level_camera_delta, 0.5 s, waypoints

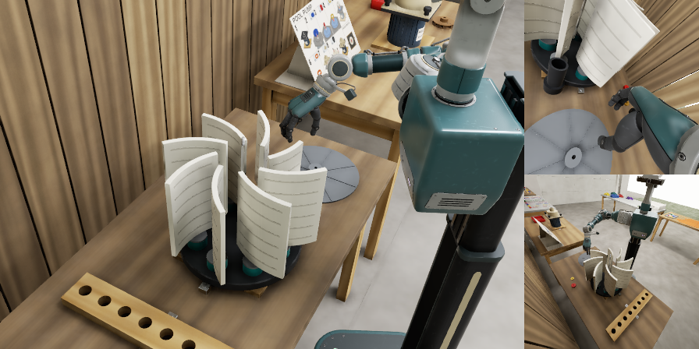R 153 924 1282, -2 100 -1, -92 -2 -39, 63, tips 15 8 124, 24 86 125, 6 85 125, -10 40 66, -21 39 60. Base. Camera 1801, 3 64 76, 100 -4 0

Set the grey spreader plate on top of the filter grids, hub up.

R565617537500485499501t500500500i500501500m500500500r500500500l499500500 B500500500
